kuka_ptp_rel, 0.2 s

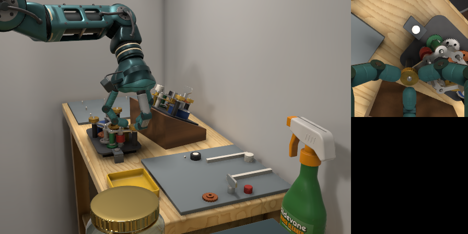R joints -39 6 82 -40 -94 -82, 371 149 64, 0 0 -100, -51 86 0, 26, tips 0 -21 137, 19 11 137, -18 11 137. Torso joints 841. Base. Camera 458 -701 379, 1 95 -32, 100 -1 1

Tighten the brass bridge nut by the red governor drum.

PTP_REL {A1 0.22, A2 -4.77, A3 5.72, A4 0.31, A5 13.04, A6 -17.13}
GRIP(26.2)
